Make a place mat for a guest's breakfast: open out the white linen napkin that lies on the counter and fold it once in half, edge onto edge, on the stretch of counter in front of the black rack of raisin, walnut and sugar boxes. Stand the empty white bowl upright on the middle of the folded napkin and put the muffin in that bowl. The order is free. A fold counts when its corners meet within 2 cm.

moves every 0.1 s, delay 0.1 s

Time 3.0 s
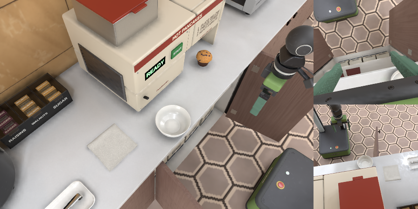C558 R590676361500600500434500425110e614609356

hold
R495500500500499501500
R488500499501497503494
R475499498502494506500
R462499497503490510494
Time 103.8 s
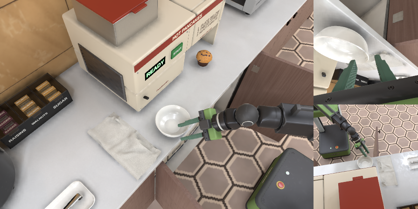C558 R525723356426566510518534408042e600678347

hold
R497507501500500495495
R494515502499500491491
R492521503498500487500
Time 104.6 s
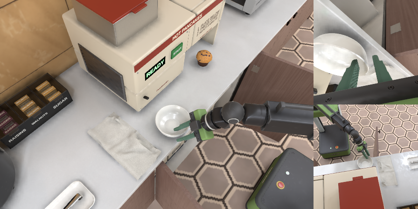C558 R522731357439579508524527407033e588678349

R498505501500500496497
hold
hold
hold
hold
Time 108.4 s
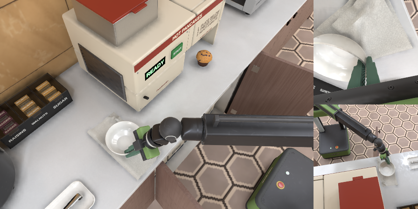C558 R473732338442581501535527410006e537678336

R500499500500500500500
hold
hold
hold
R500500500500500500524
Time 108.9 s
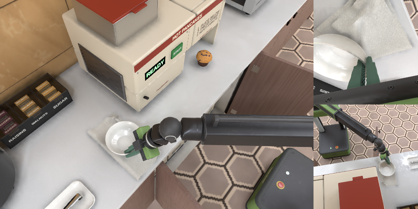C558 R473732338442582501535527410006e537678336

hold
hold
hold
hold
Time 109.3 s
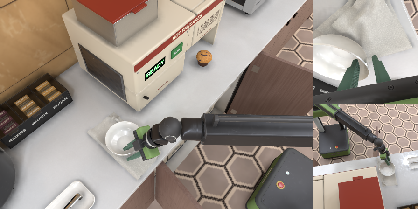C558 R473732338442582501535527410030e537678336

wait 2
R502494499500500505500
R505487498499500510504
R508479497500500515500
R511474498500500517506
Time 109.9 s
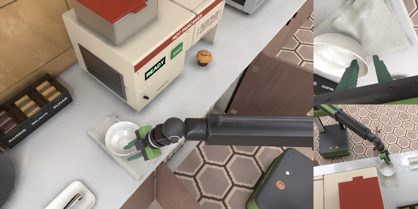C558 R474730338437578501533528410034e540678336

R515472506500501517500
R519473517499503516505
R523477529498506513500
R526482537496508510505
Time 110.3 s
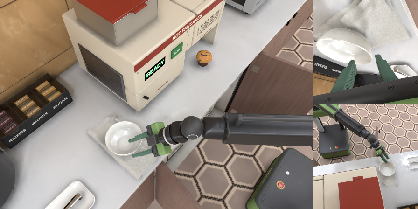C558 R480720342422563503524534409045e558678339

R530486543495510507500
R533489549495512506505
R535491552495513505500
R537493555494514504507
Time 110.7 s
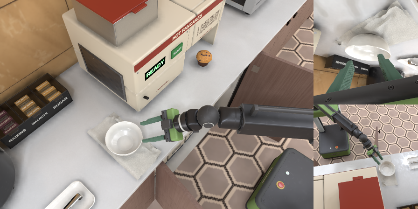C558 R490716356418557509511530405055e568678346

R539495559493514503500
R542497562493514503511
R544498565494515502500
R545499565494515502511
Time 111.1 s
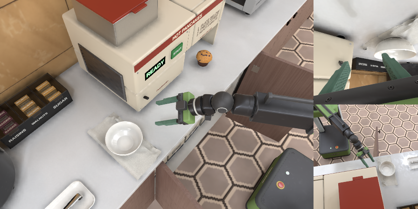C558 R504715376418555517494522403073e581678358

R545500566494515502500
R545500566494515502511
R545500566494515502500
R545500566494514502508
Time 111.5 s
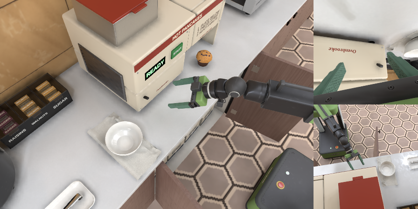C558 R519714399421554528477515404095e595678371

R545501567495514502500
R545501567495514502505
R545500566496514502500
R546500566496514502500
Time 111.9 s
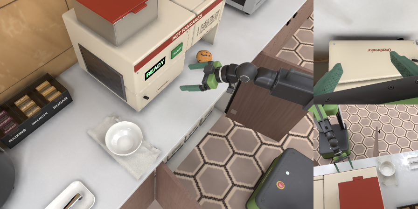C558 R535714422424554536461507408108e607678385

R545502565496513501500
R543504563496513499500
R539508557496511498500
R535511552495510496500
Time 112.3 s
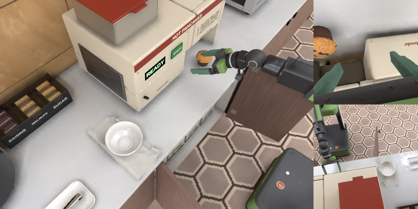C558 R552715446431556545446502416108e619678402

R531512545495509496500
R527512539495508495500
R522510531496506496500
R516508524497505497500
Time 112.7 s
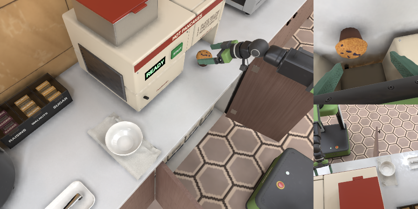C558 R561719459437562548439500420108e622678411

R509505514
hold
R502501502
hold
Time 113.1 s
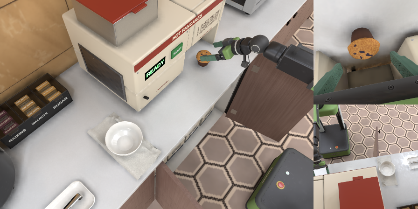C558 R564721464440564548437500422108e623678416

hold
hold
R497508502498500497497
R495515503495500493494
R492522505492500490500
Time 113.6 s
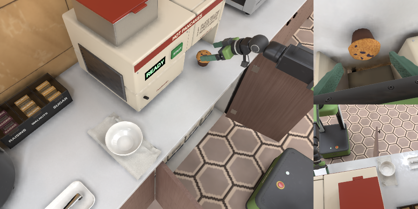C558 R564722465441565548437500423102e623678416

R492524506491500488500
R492524506490500488500
R493521506491500489496
R494518505492500491500
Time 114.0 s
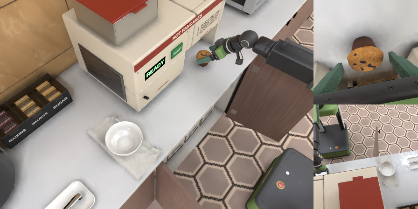C558 R561731467452579539437500423098e612678425

R495514504494500492500
R497509502496500495500
hold
hold
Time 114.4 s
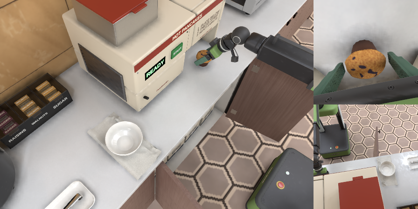C558 R559734468458584534437500423098e607678429

hold
R500501500500500500497
R500500500500500500496
hold
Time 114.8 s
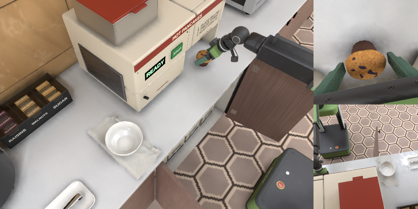C558 R559734468458584534437500423094e607678429

R500500500500500500497
hold
R500500500500500500497
hold
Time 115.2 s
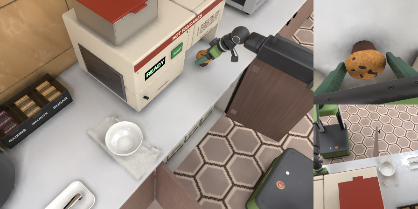C558 R559734468458584534437500423088e607678429

R500500500500500500497
hold
R500500501500500500497
hold
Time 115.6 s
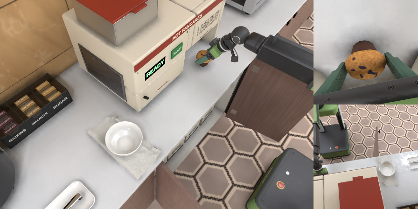C558 R559734468458584534437500423082e607678429

R500500500500500500497
hold
hold
hold
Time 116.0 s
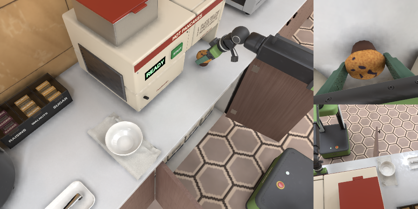C558 R559734468458584534437500423080e607678429

R500500500500500500497
R500500500500500500496
R500500500500500500508
hold
R500500500500500500508
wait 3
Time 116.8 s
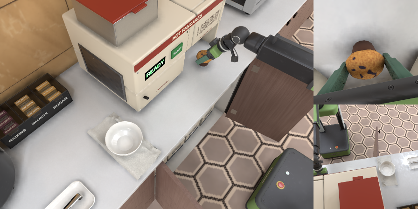C558 R559734468458584534437500423077e607678429

hold
R500493499503500504508
R499486496507499508500
R498479485509498512500
R497477472510497512500
R493479460508496511508
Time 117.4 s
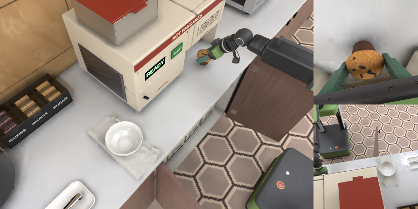C558 R559730465450577540438500422075e613678421

R488482451507495509500
R483486445505494507500
R478488441504493506500
R475490440503492505500
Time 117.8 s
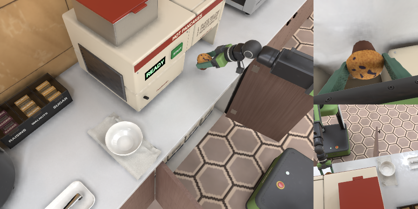C558 R556724451442569542442500419075e615678408

R471492439502492504508
R468493438502492504500
R464493438501491504500
R459493439501491504500
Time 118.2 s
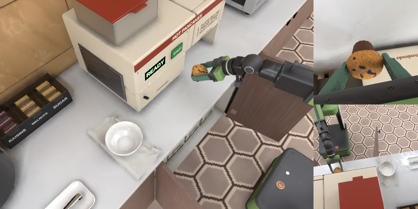C558 R545721427434564539450501413074e611678388

R455492440501491504500
R451492441502491504500
R450491441502490504508
R449491442502490505500
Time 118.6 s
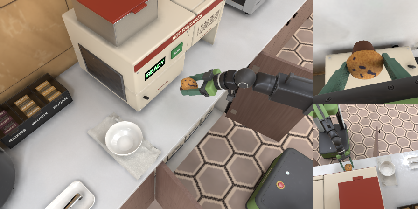C558 R529718406427560533459500409073e600678374

R449491442501490505500
R449491442501491505500
R449492442501491504500
R449494442501490503500
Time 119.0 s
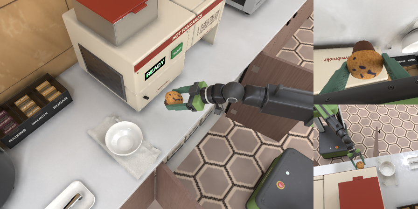C558 R511715386421556525470500405073e587678362

R448495443500490502500
R445497450500491501500
R442499458500492501500
R441500468500492500500
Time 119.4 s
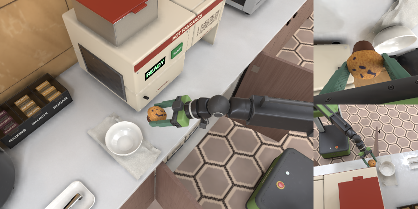C558 R493714367418554517480500402072e570678351

R443503474499493499500
R450509479499494495500
R458517482499495491500
R469524485498496487500
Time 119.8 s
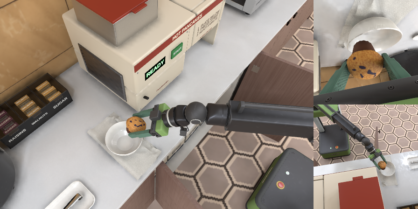C558 R476715359418556511487500401072e556678349

R479528489498497485500
R488528494498498484500
R494525497499499485500
R498521498499499487500
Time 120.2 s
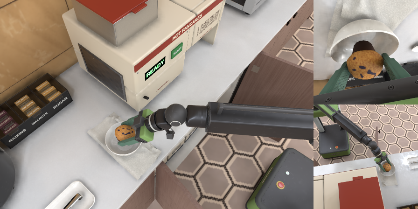C558 R467724354428569507491500400072e540678348

R500517499499499489500
R501513500499500491500
R501510501499500493500
hold
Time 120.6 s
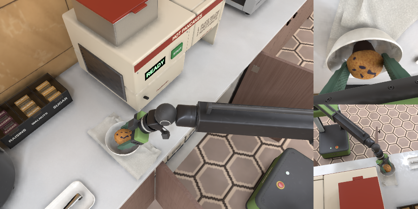C558 R466731354439579505492500400072e532678348

R500503500500500498500
hold
hold
hold
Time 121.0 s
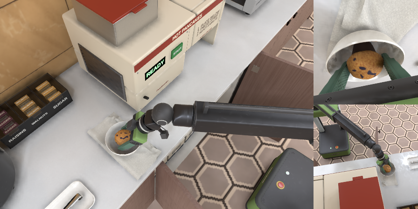C558 R466732354441581505492500400072e531678348

hold
hold
R500500500500500500522
hold
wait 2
